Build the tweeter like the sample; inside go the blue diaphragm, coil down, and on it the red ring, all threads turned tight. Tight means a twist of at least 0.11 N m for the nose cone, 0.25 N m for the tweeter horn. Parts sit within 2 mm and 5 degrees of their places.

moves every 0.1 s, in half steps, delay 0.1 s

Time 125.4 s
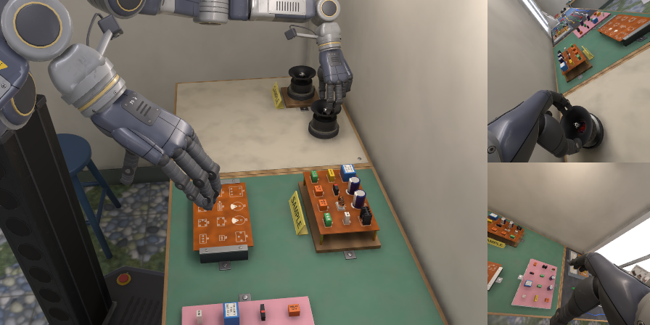C539 R473601367500600500598500480096t515488623i521606624m504606625r487607622l472604602e399583319 L551670527499600500473499596056t514490624i524417625m506421625r490460566l478461560e472612550

L496496498500408497500t502479498i499511499m500508498r500500497l501500497
L497498497499412499500t503471495i499515498m500512497
L499498496497416500500t500504500i500499500m500496500r500500501l500500501e454542494
L500498497499416499500t499514502m500492502l500500502e468554478
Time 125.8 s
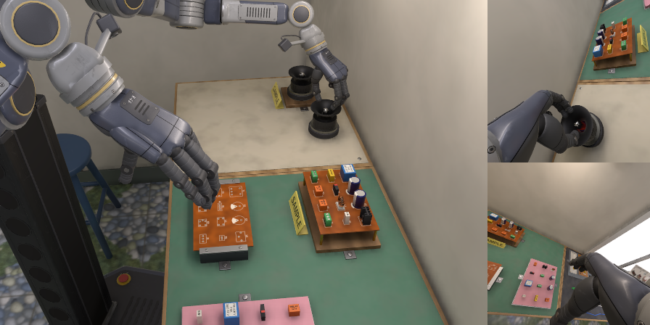C539 R472601367500600500598500480096t515488623i521606624m504606625r487607622l472604602e399583319 L550670527499600501415499552022t516467622i523429624m506431623r490460564l479461557e453621556

L500498500500414500500
L499498501500414500500
L497500500501412501500
L499500501501406501500
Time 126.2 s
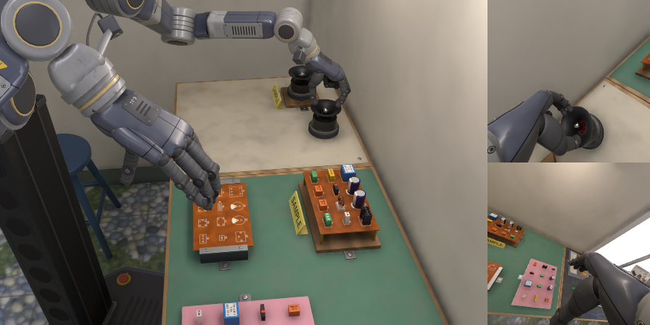C539 R472601367500600500598500480096t515488623i521606624m504606625r487607622l472604602e399583319 L551670526500600499400500498047t515484624i523422625m506422625r490460566l479461559e451628552

L499500501501402501500
L499502501501400501500e565508453
L499502501501400501500
L499500501501400501500e580488445
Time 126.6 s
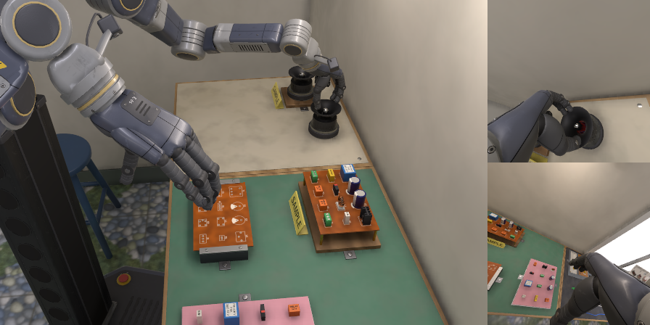C539 R472601367500600500598500480096t515488623i521606624m504606625r487607622l472604602e399583319 L551670526500600499427499432048t515485624i523421625m506422625r490460566l479461560e460633542

L497502500501416501500
L497506500501446501500
L496512501501474501500
L496512501
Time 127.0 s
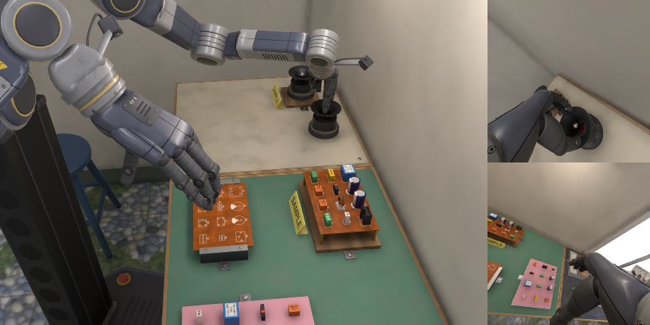C539 R473601367500600500598500480096t515488623i521606624m504606625r487607622l472604602e399583319 L551671526501600500478500402048t515485624i523421625m506422625r490460566l479461560e473631532

L497510500499522501500
L497508500499564501500e452510539
L497508500500594503500e430512557
L497508500500604503500e423508555
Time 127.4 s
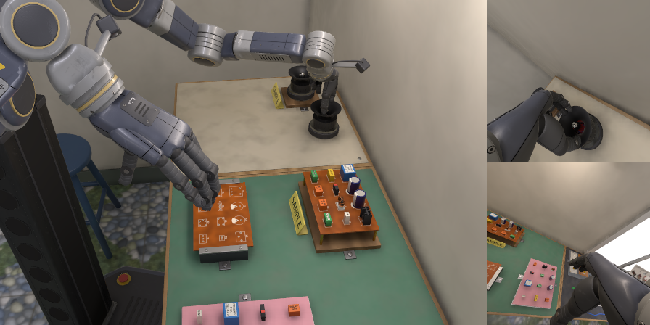C539 R472601366500600500598500480096t515488623i521606624m504606625r487607622l472604602e399583319 L551672527501600500461500408047t515484624i523422625m506422625r490460566l479461560e469632536

L497508500499604501500i501499501e424500551
L496508498499604501500e436488548
L496508498500602500500e453478546
L497508500500594500500t499502500
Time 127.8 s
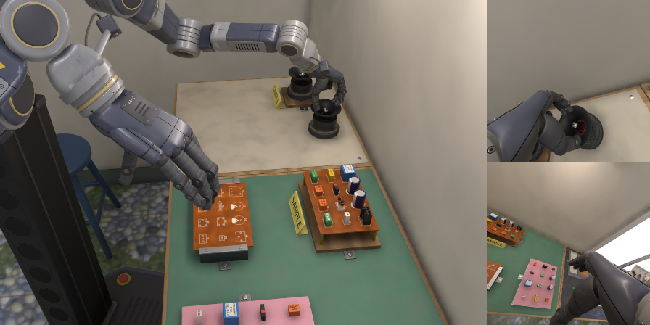C539 R472601367500600500598500480096t515488623i521606624m504606625r487607622l472604602e399583319 L551672526500600500404500471046t515483624i523423626m506422625r490460566l479461560e452630550

L497508500499588501500i501498500
L496508501500586503500
L496508501501584501500t500503500i501497500
L496508501500584500500
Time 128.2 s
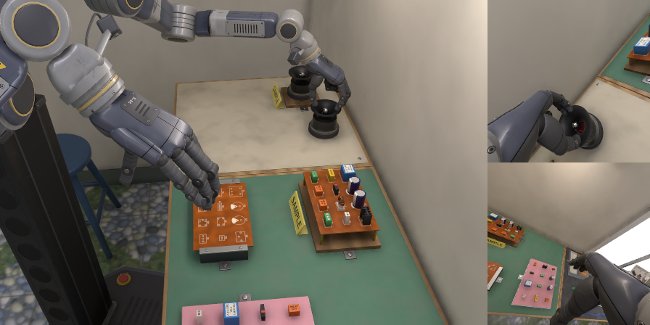C539 R472601367500600500598500480096t515488623i521606624m504606625r487607622l472604602e399583319 L551672526499600500407499536046t515483624i524423625m506422625r490460566l479461560e453623555

L497508503499588501500
L499508501501594501500t499504501
L497508500500600500500t499505501
L497506500500586500500i500497501
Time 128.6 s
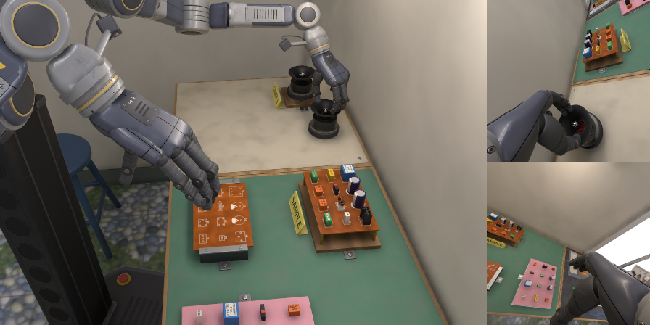C539 R472601367500600500598500480096t515488623i521606624m504606625r487607622l472604602e399583319 L551672527500600501450499587045t516483624i524422625m506422625r490460566l479461560e468617551

L497506500500548500500t499506500e548474478
Lt498506500
hold
Li501496500
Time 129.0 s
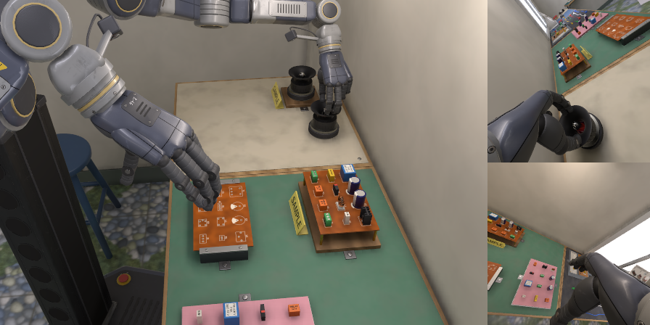C539 R472601367500600500598500480096t515488623i521606624m504606625r487607622l472604602e399583319 L551672526499600500479500598046t516484624i524423626m506422625r490460566l479461560e474613548

Lt498506500
L497504503i501495500
L497492503
L497484503500488500500
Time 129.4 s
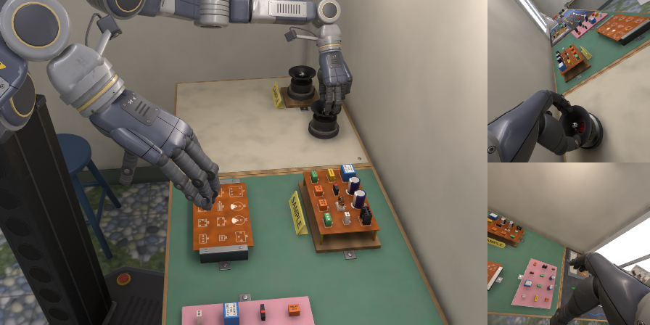C539 R472601367500600500598500480096t515488623i521606624m504606625r487607622l472604602e399583319 L551672526499600500479500598046t515484624i524423625m506422625r490460566l479461560e474613548

L499488501499450499500t500504500i500499500
L497496500500418497500t501498500i499502500e419532537
L496498501501406499500t501496500i499503500
L496498498500406500500t501496500e432538509
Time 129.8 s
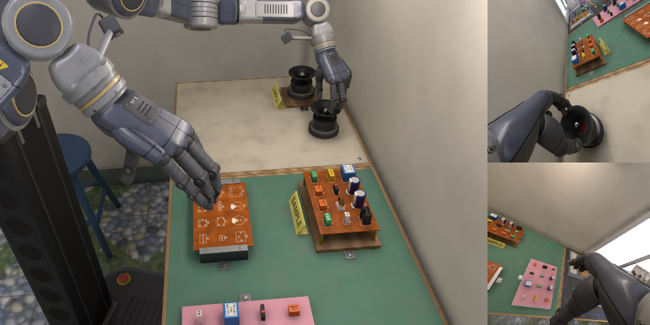C539 R472601367500600500598500480096t515488623i521606624m504606625r487607622l472604602e399583319 L551670527500600501439499579052t514488624i524420626m506422625r490460566l479461560e459619555

L499498496497408500500e448560482
L500498497499410499500e466558472
L500498500500410500500
L499498501500410500500
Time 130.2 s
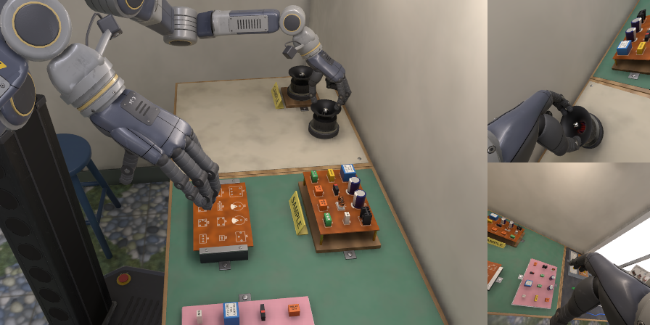C539 R472601367500600500598500480096t515488623i521606624m504606625r487607622l472604602e399583319 L551670526500600500404500530049t515485624i523421626m506422625r490460566l479461560e451628552

L497500500500408500500
L497500500501404501500
L500500500501400501500e557510458
L500502500501400501500
